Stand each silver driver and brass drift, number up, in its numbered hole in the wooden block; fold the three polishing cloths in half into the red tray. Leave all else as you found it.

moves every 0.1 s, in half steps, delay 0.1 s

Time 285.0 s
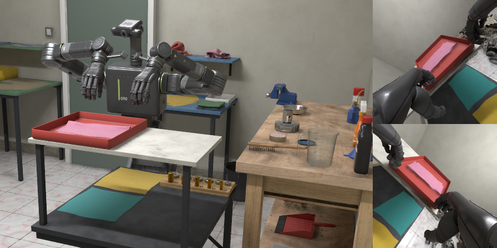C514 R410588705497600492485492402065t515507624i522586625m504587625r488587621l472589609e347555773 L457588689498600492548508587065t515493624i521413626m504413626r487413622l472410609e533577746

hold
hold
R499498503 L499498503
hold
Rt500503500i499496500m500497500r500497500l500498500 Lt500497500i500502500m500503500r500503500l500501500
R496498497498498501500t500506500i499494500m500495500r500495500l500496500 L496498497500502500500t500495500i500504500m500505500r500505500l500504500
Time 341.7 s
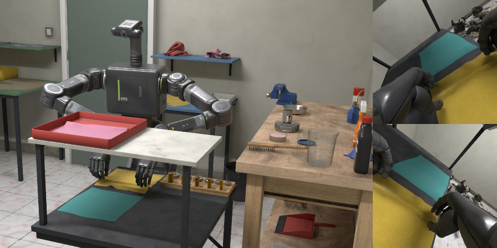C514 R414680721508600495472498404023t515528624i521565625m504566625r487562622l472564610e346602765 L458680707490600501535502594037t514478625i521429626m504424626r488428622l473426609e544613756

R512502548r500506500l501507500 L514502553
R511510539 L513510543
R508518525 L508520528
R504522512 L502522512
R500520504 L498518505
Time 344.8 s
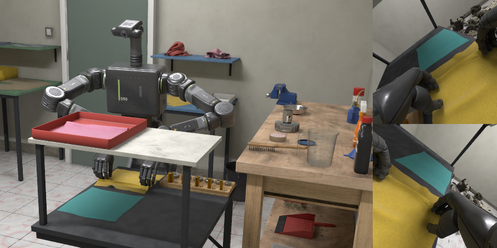C514 R416684730508600496472498404030t515523625i521567625m503570627r488567621l473569610e347605765 L461684717491600502535502594030t514477625i521434626m504430626r488433622l472431609e547616761

R502488512497500499500t501494499m501509499 L502486512m500493499r500490500
R505492518m500502499 L506492520m500497499
R506496520m500497499 L506496520
R506498515m500497499 L504498516m500501500
R503502510 L501502511
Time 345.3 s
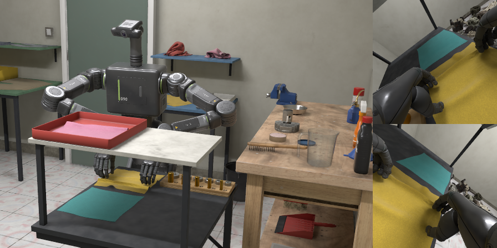C514 R417683733508600495472497404046t515517624i521577626m504579626r488577621l473579610e347605765 L462682720490600501535502594046t514483624i521423626m504422625r488422622l472420609e549615762

R500504504 L498504505
R499506503 L499506503
R499508503 L498508501
R499510503 L499508503
R498510501 L499508503
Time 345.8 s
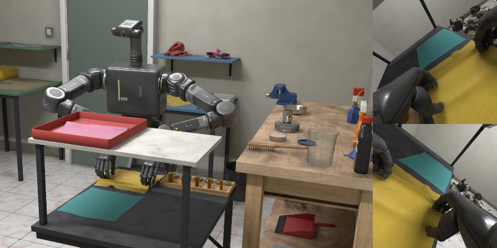C514 R418685734508600495472498404046t515517624i521577626m504578625r488578621l473579610e348606765 L462684721490600502535502594046t515484624i521423626m504423625r488422622l472420609e549616763

R498506501 L499506503
hold
hold
Rt500502501i500498500m500498501r500498500l500499500 Lt501498500i500502500m500502500r500502500l500502500
Rt500507499i500496499m500499500r500495500l500495500 Lt501494500i500504500r500507500l500507500
Rt501517498i500491499m500496500r500495500 Lt501488498i500507499m500503499
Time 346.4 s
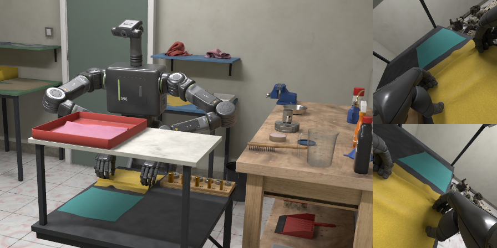C514 R418685734509599495472498404045t515516624i521576625m504577625r488577621l473579610e348607765 L462685721490600501535502594045t515484624i521424626m504423625r488423622l472421609e549616763

Rt501523495i500489498m500494498r500495500l500495500 Lt501483497i500508498m500505499
Rt501515497m500493499r500496500l500496500 Lt501486498r500503500l501503500
Rt500504500i500496500r500495500l500495500 Lt500496500i500502500r500503500l501503500
Rt499496502i500500501r500495500l500495500 Lt500503501m500504500r500504500l500504500
Rt499494502i500501501m500496501
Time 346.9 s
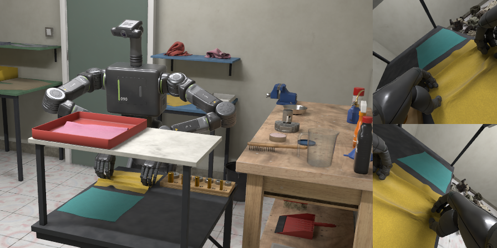C514 R418685733508599494472497404019t516535622i521565624m504574624r488569621l472571610e348607765 L462685720490600501535502594026t516469623i521432624m504425624r488431622l473429609e549616763

Rt499494501i500503500m500497500r499500500l500500499 Lt500505501i500499500r500501500l500500499
Rt500491502i500505501m500499501r500505500l500505500 L500502504t500506501i500497500m500502500r500496500l500496500
R498504505t500490502i500507501m500500501r500507500l500507500 Lt500507501i500495500m500501500r500494500l500493500
Rt500491501l500506500 Lt499507501i500496501r500494500
Rt500490501r500503500 Lt499507501m500501501
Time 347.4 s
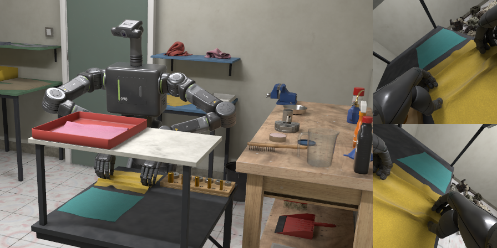C514 R418685733508599494472497404030t515527624i521572625m504573625r487572621l472574609e348607765 L462685720490600501535503594033t515475623i521428625m504426625r488428622l472426609e549616763

Rt499490501 Lt499507501r500499500
Rt499491501 Lt499508501m500502501
Rt499496501i500499500r500498500l500497500 Lt500503501i500502500m500503500r500502500l500502500
Rt500498501 Lt500496500i500503500m500502500r500506500l500506500
Rt500504500i500497500m500498500r500494500l500494500 Lt501490498i500505499m500503499
Rt500508498i500495499m500497499 Lt501485497i500507499m500505499
